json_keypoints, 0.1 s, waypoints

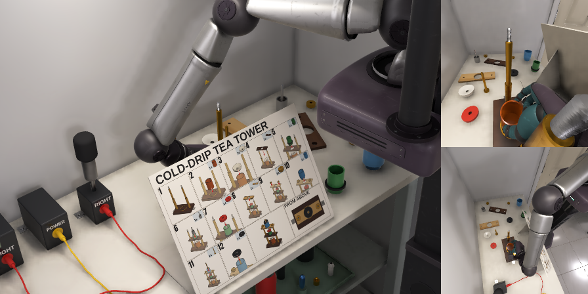R 512 151 104, 43 -30 -85, -58 -81 0, 33, tips 15 14 125, 15 79 125, 6 45 63, -10 43 56, -22 42 51. Base. Camera -546 1045 1170, 60 -55 -59, -70 -71 -5
{"arm": {"points": [460.4, 187.9, 205.4, 527.5, 172.8, 103.6, 496.9, 129.8, 103.5], "thumb": [15.1, 14.0, 124.6], "index": [14.5, 78.6, 125.4], "middle": [6.2, 45.0, 62.6], "ring": [-10.3, 43.2, 55.9], "little": [-22.0, 41.7, 51.0]}, "base": [0.0, 0.0, 0.000]}

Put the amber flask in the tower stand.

{"arm": {"points": [460.6, 186.4, 203.0, 522.9, 166.4, 100.7, 501.1, 135.8, 100.3], "thumb": [16.0, 31.8, 121.5], "index": [17.1, 60.4, 122.4], "middle": [6.1, 45.0, 62.5], "ring": [-10.4, 43.5, 55.8], "little": [-21.4, 41.0, 51.1]}, "base": [-0.4, 0.8, 0.000]}
